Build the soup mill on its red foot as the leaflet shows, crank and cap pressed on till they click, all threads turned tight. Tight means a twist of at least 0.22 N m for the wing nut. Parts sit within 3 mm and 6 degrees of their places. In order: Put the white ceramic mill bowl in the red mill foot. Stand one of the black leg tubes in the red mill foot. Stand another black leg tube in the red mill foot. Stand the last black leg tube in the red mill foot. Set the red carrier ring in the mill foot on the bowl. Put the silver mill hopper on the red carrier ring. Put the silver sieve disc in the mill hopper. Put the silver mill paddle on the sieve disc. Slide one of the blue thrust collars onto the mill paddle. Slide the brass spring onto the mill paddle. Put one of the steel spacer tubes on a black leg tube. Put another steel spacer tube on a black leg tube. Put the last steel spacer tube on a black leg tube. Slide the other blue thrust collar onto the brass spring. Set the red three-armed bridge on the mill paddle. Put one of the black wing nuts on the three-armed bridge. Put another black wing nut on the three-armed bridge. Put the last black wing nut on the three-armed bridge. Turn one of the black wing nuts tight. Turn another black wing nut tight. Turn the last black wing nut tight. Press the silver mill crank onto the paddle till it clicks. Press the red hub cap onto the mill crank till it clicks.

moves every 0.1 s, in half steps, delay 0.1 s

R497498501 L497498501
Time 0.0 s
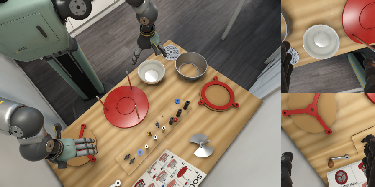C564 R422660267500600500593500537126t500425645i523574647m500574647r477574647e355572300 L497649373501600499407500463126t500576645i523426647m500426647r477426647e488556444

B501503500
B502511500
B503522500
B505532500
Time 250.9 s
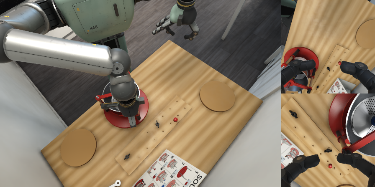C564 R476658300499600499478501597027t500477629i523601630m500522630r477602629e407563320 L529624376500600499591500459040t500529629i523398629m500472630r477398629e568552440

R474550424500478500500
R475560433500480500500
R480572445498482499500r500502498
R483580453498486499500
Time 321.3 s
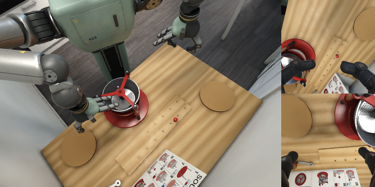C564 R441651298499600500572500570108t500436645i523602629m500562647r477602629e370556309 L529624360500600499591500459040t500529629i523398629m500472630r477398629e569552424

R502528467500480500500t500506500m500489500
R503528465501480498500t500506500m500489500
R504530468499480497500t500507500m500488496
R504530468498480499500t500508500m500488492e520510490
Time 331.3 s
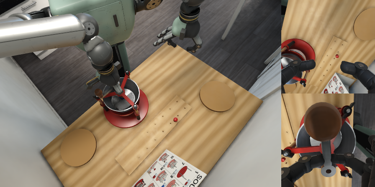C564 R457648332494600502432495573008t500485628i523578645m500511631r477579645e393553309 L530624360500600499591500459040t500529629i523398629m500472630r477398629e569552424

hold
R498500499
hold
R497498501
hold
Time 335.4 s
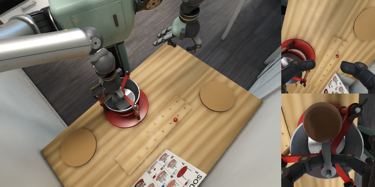C564 R458658332495600502431495572008t500485628i523578645m500511630r477578645e396559305 L529624360500600499591500459040t500529629i523398629m500472630r477398629e569553424

R497490501
hold
Rt500521484m500468471
hold
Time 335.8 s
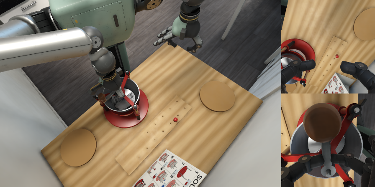C564 R458658332495600502431495572008t500485629i523578645m500511631r477578645e396559305 L530624360500600499591500459040t500529629i523398629m500472630r477398629e569553424

hold
R497498501
hold
hold
hold
R497498501
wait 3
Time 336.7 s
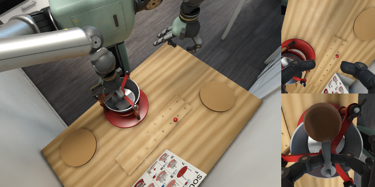C564 R458658332495600502431495572008t500485629i523578645m500511631r477578645e396559305 L530624360500600499591500459040t500529629i523398629m500472630r477398629e569552424

Rt500515489m500475481 L496522486t500498500m500502500
Rt500505498m500491496 L496546472500498500500t500499500m500501500
Rt500499500m500499500 L497566457t500496499i500502502m500505499r500502502
Rm500501500 L497578449500496500500t500499500i500499500m500501500r500500499
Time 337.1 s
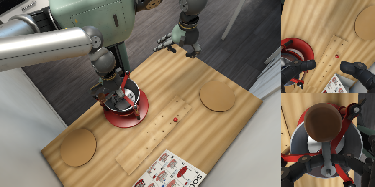C564 R458658332495600502431495572008t500485629i523578645m500511632r477578645e396559305 L530631356500600499592500460038t500528629i523398629m500473630r477398629e570553420

Rt500499499 L496584446m500501500e501514431
Rt500499499m500500499 L496586446498496499500t500496499i500502502m500507498r500501501e497516430
Rt500497499m500502499 L496586446t500499500i500501500m500501501r500498498e496524425
Rt500493500i500509495m500508499r500509495 L496584446498498499500i500499499m500502500e496530425
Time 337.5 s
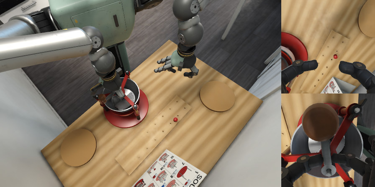C564 R458658332495600502431495572013t500483629i523578645m500513632r477578645e396559305 L529649344500600500593500463031t500526629i523399631m500478629r477401632e570557405

Rt500491500i500515491m500510499r500517491 L497586444498496499500i500497497m500498501r500497497e493534424
R497496501t500495500i500516490m500507499r500517490 L497586444r500496496e496548425
R497474501t500499500i500516490m500503500r500513491 L497584444498498499500r500496496e500562429
R496448499i500511492r500509493 L497586444497498501500r500497498e495564431
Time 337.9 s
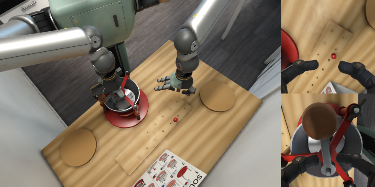C564 R458655332495600502431495572028t500476628i523595635m500521630r477595635e395558306 L529671330500600500594500465032t500526629i523400631m500477630r477400632e569568385

R493438487r500507494e472464523 L496584446497496501500e495570437
R490436472i500504497e464452533 L496582446498496499500r500497497e488568439
R485442447501500498500e457462530 L496578440498496499500
R479454426499500497500m500499500e456478520 L497568438r500499499
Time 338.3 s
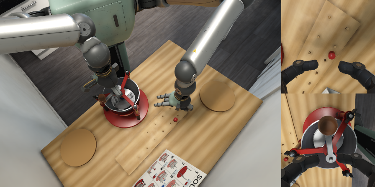C564 R456642325495600502431495572027t500477628i523603629m500522631r477602630e387549312 L529689317500600500595500468032t500526629i523400631m500476630r477398629e566582371

R474474410499500497500e463480518 L499560458498498499500
R474492404499500497500e472490510 L498548480
R475502406497500497500e480506498 L499524496
R476506409497500497500e486514491 L501506503
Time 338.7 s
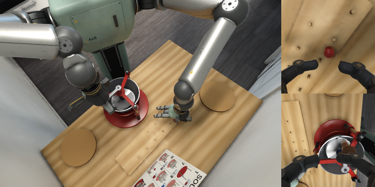C564 R452639307497600502431497572026t500477629i523603629m500521631r477602629e381547314 L529700311500600500595500469032t500526629i523400631m500476630r477397629e562588365

R475508406e491516489
R477508413499500497500e498514487
R481506429 L497498501
R486504452496500499500
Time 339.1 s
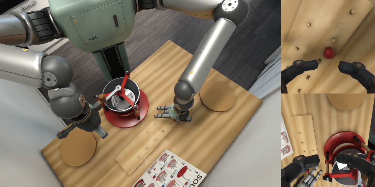C564 R447641286499600501431498572026t500477629i523603629m500521631r477602629e378550312 L529700311500600499595500469032t500526629i523400631m500476630r477397629e563588365

R493502477
hold
hold
hold
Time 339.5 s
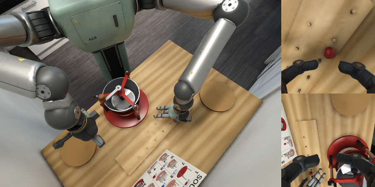C564 R446642282500600500431500572026t500477629i523603629m500521631r477602629e378550311 L529700311500600499595500469032t500526629i523400631m500476630r477397629e563588365

R499498502
hold
L499504502
L501514504
L501524504
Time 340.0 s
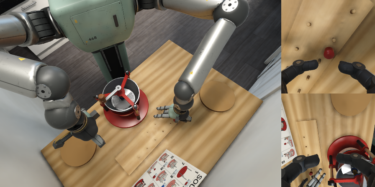C564 R446642282500600500431500572026t500477629i523603629m500521631r477602629e378550311 L529701311500600499595500469032t500526629i523400631m500476630r477397629e563589365

L501528503
L502526501
L499524502
L497518503
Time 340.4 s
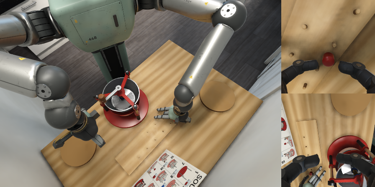C564 R446642282499600500431500572026t500477629i523603629m500521631r477602629e378550311 L529706311500600499595500469032t500526629i523400631m500476630r477397629e562592364

L499508504
hold
hold
Lt500498500i500498498m500501500
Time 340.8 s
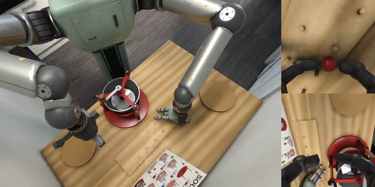C564 R446642282500600500431500572026t500477629i523603629m500521631r477602629e378550311 L529709311500600499595500469032t500526629i523400631m500476630r477397629e562594363

Lt500495500m500505500
Lt500495500
Lt500496500m500505500
Lt500497500i500497497m500505500
Lt500497500m500505500
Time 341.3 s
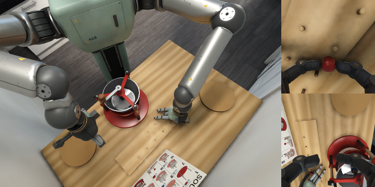C564 R446642282500600500431500572026t500477629i523603629m500521631r477602629e378550311 L529709311500600499595500469022t500521629i523401632m500482630r477397629e562594363

Lt500497500m500505500
Lt500497498i500497497m500506497r500501501
Lt500489493i500499499m500519488r500505504
Lt500481487i500502502m500529477r500506505
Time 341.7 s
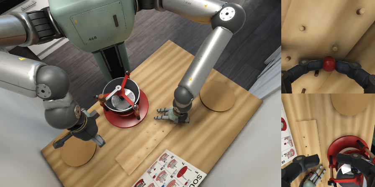C564 R446642282500600500431500572026t500477629i523603629m500521631r477602629e378550311 L529709311500600499595500469018t500520629i523401633m500485630r477398629e562594363

L499496502t500480486i500505504m500530476r500506505
L497484501t500479486i500506504m500532475r500506505
L497468501i500506504r500506505
L499464502i500506504r500507505
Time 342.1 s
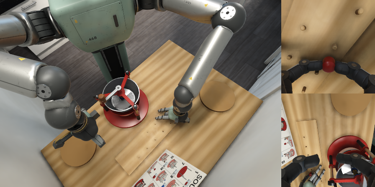C564 R446642282499600500431500572026t500477629i523603629m500521631r477602629e378550311 L529707311500600499595500469015t500518628i523408637m500485630r477405636e562593364

L499468502i500507504r500507504
L499480502
Li500505503m500532474r500506503
Li500505503r500507504
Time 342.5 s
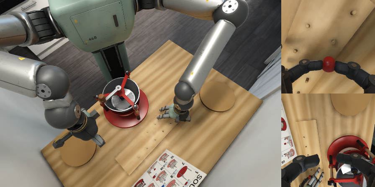C564 R446642282500600500431500572026t500477629i523603629m500521631r477602629e378550311 L529701311500600499595500469015t500518628i523415642m500485630r477413640e563590365

hold
Lr500506503
hold
hold
hold
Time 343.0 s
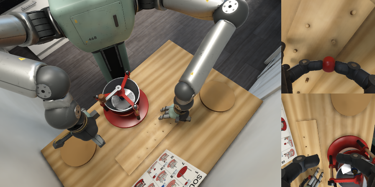C564 R446642282499600500431500572026t500477629i523603629m500521631r477602629e378550311 L529702311500600499595500469015t500518628i523419644m500485630r477421645e563590365

hold
L499472502
L496442505
L475426513e493454508
R497498503 L454422519
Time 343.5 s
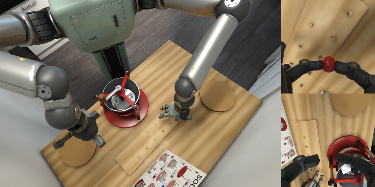C564 R446642282499600500431500572026t500477629i523603629m500521631r477602629e378550311 L529694312500600499595500469015t500518628i523419644m500485630r477421645e564586367

L448412519
L453406517502500501500
L459406516
L459406516
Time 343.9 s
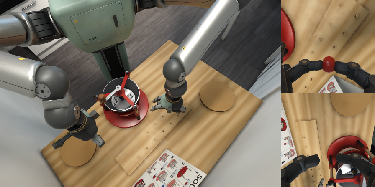C564 R446642282500600500431500572026t500477629i523603629m500521631r477602629e378551311 L518674315500600499595500469015t500518628i523419644m500485630r477421645e562576369

L452410518e477448507
L440418523e467438506
L426436529501500503500e456442499
L414452532e459458491
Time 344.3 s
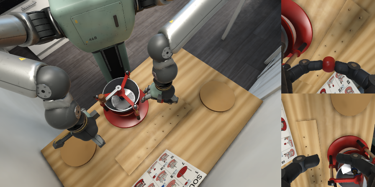C564 R446642282499600500431500572026t500477629i523603629m500521631r477602629e378550311 L504655320499600499595501469015t500518628i523419644m500485630r477421645e555560372

L408462534e458472480
L408468534501498503500e455480475
L405472535e453484475
L405476535501500503500e450486474
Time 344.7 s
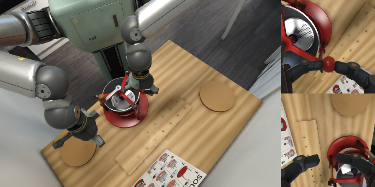C564 R446642282499600500431500572026t500477629i523603629m500521631r477602629e378551311 L484648327498600500595502470015t500518628i523419644m500485630r477421645e545555368

L407480536e446488470
L409486534501500503500e446490470
L428492530t500479487m500533473r500501500
L449494522
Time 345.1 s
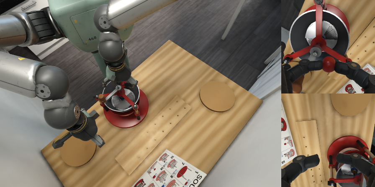C564 R446642282500600500431500572026t500477629i523603629m500521631r477602629e378550311 L466645334497600501595503469015t500518628i523419644m500485630r477422645e536552363

L473496512
hold
hold
hold
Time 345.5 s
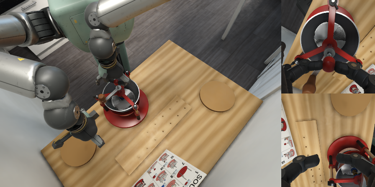C564 R446642282500600500431500572026t500477629i523603629m500521631r477602629e378550311 L461644335497600501595503470015t500518628i523419644m500485630r477423645e531552361

hold
L499500502
L499502502
L499506502
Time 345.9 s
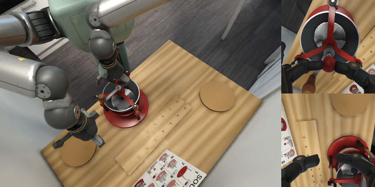C564 R446642282500600500431500572026t500477629i523603629m500521631r477602629e378550311 L461644335496600501595504469015t500518628i523419644m500485630r477423645e531552361

L500508500499500502500
L500510500
L499510502
L499510502
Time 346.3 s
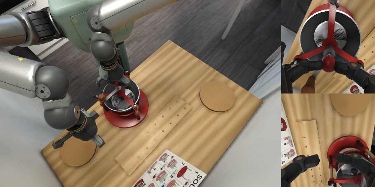C564 R446642282500600500431500572026t500477629i523603629m500521631r477602629e378550311 L461646335496600501595504469015t500518628i523419644m500485630r477423645e531553360

L501510503
L501510503
L501510504
L501510504
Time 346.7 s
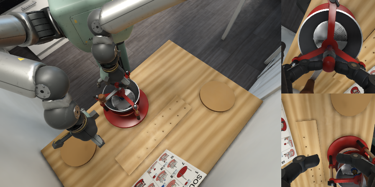C564 R446642282500600500431500572026t500477629i523603629m500521631r477602629e378550311 L461649335496600501595504470015t500518628i523419644m500485630r477423645e531554359

L499510502
L499510502
L501510503
L501510504
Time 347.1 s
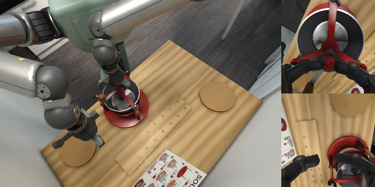C564 R446642282500600500431500572026t500477629i523603629m500521631r477602629e378550311 L461651335496600501595504469015t500518628i523419644m500485630r477423645e531556357

L501510504
L501510503
L501506503
L501498503
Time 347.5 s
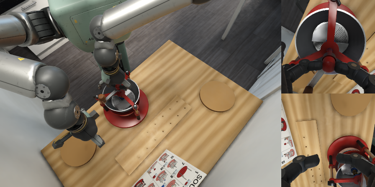C564 R446642282500600500431500572026t500477629i523603629m500521631r477602629e378550311 L461653335496600500595504469015t500518628i523419644m500485630r477423645e531557356

hold
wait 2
Lm500533472
hold
L499502502
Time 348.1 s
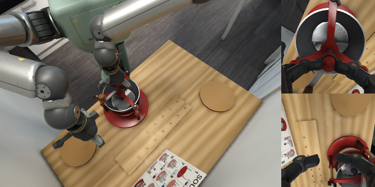C564 R446642282500600500431500572026t500477629i523603629m500521631r477602629e378550311 L461653335496600501595504470015t500518628i523419644m500485630r477423645e531557357

L499506502
L501512503
L501518503
L501522503t500480488
L501522504t500479487m500532476
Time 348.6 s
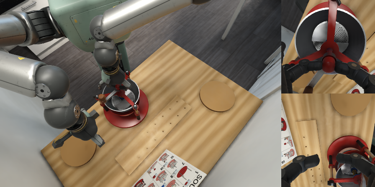C564 R446641282500600500431500572026t500477629i523603629m500521631r477602629e378550311 L461654335495600500595504470016t500518628i523419644m500485629r477423645e531557356

hold
hold
hold
L501512504
L501504504
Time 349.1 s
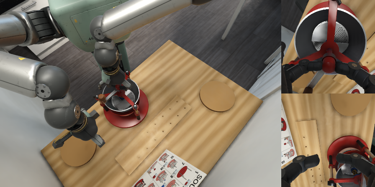C564 R446642282500600500431500572026t500477629i523603629m500521631r477602629e378551311 L461654335496600500595504470016t500519627i523419644m500485629r477423645e531558356

L501496503
L501490504
L501490504
Lt500479485m500532473
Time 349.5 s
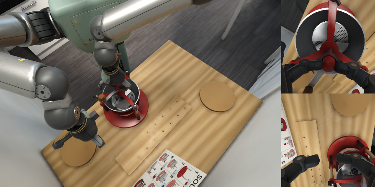C564 R446642282500600500431500572026t500477629i523603629m500521631r477602629e378551311 L461653335496600501595504469015t500518629i523419644m500485630r477423645e531557356

hold
hold
hold
L504494508
L509494511
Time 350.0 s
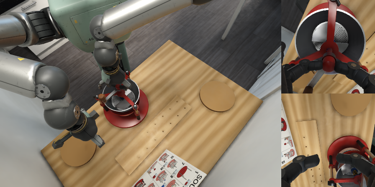C564 R446642282500600500431500572026t500477629i523603629m500521631r477602629e378550311 L461653335496600501595504469015t500518629i523419644m500485630r477423645e531557356

hold
L506494508
hold
hold
L503498505
